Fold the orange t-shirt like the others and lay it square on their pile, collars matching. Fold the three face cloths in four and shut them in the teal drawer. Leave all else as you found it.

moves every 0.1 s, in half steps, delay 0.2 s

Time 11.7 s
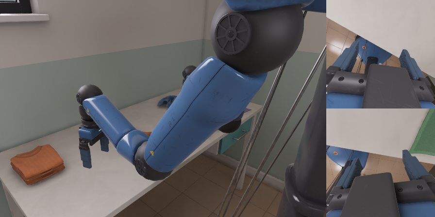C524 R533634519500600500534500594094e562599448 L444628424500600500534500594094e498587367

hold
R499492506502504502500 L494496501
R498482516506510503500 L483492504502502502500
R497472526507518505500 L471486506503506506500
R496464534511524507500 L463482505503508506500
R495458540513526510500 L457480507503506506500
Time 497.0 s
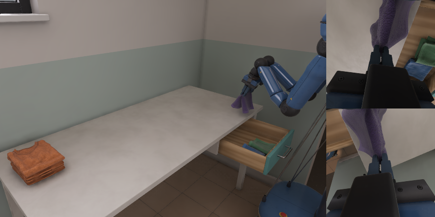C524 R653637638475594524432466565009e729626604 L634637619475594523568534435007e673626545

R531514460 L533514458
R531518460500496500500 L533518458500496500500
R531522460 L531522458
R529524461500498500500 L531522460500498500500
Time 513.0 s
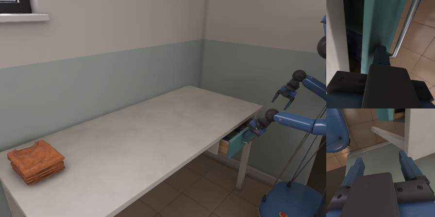C524 R696654620475594522429467563080e782628588 L629689574458583537562556445000e706626492

L481496510
hold
hold
L489496505
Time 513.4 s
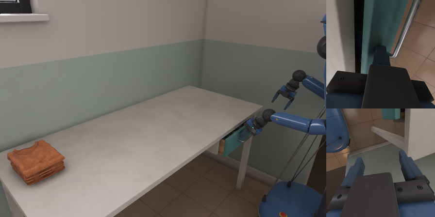C524 R696654620475594522429467563080e782628588 L625689577456581539560559447000e704627495

L485496506503498504500
L483496510
L481496510503498506500
L480496512503498506500
L480496512503498506500
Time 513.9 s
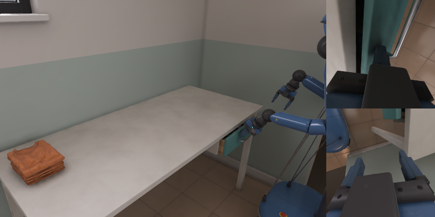C524 R696654620475594522429467563080e782628588 L625689578455580540560560447000e703627496

L481496510505498505500
L483496510505498505500
L480496512503498506500
L480496512503498506500
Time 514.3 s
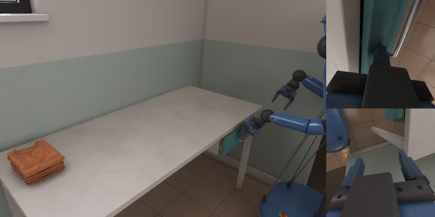C524 R696654620475594522429467563080e782628588 L623689579453578542558563448000e702628497

L480496512503498506500
L481496510503496506500
L481496510505496505500
L481496510505498505500
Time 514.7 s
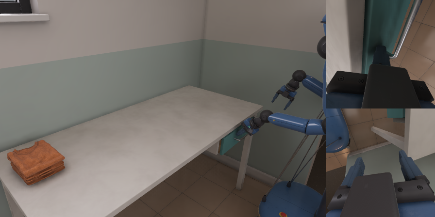C524 R696654620475594522429467563080e782628588 L620689581451576543557565449000e701628498

L481496510503498506500
L480496512503498506500
L478496511
L498502500500500500500
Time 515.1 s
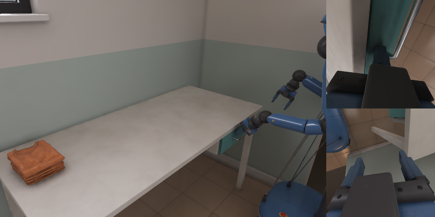C524 R696654620475594522429467563080e782628588 L619689583449574544555567451000e701629499

L496498500502498502500
hold
hold
hold
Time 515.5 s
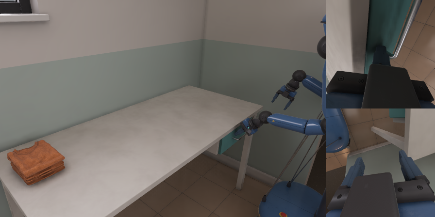C524 R696655620475594522429467562080e782628588 L619690583449573545555568451000e701628499

hold
L507486493502498502500
L518476484
L531470474
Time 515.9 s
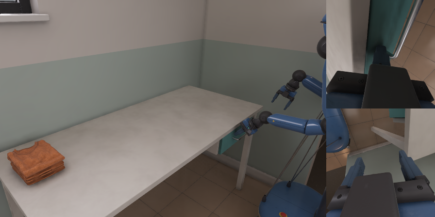C524 R696654620475594522429467563080e782628588 L619690583449573545555568451000e701628499

L538460468498500498510
L542458467495500493507
L540456469491500489509
L536454470490500487500
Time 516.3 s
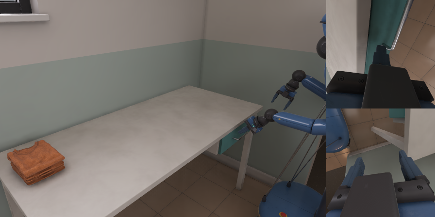C524 R696655620475595522429467563080e782628588 L624683577448573545555568452000e706626491

L536454470490500487525
L536452472488500484500
L533450474486500484540
L531448474484500482531
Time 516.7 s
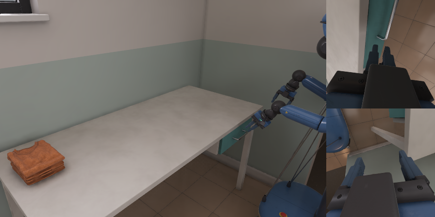C524 R696655620475595522429467563080e782628588 L633672570455581539561559447021e710622486

L529450475484500482531
L523460481488500486500
L514470488491500489500
L507484495
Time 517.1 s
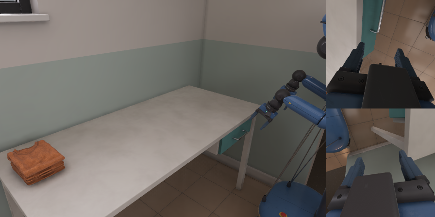C524 R696655620475594522429467563080e782628588 L640661564466589529568545441077e710623486

hold
hold
hold
hold
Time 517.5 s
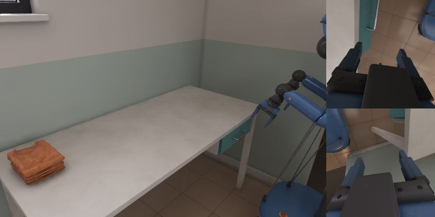C524 R696655620475595522429467563080e782628588 L642657562470592526570539440080e708624487

hold
hold
hold
hold
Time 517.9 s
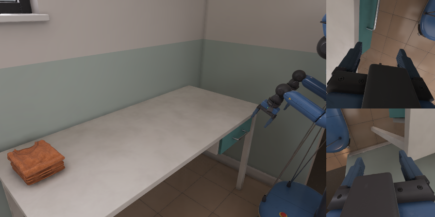C524 R696655620475595522429467563080e782628588 L642657562470592526570539440080e708624487

hold
hold
hold
hold
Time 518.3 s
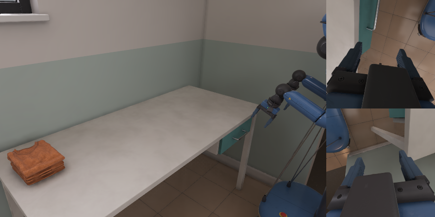C524 R696655620475595522429467563080e782628588 L642657562470592526570539440080e708624488

done
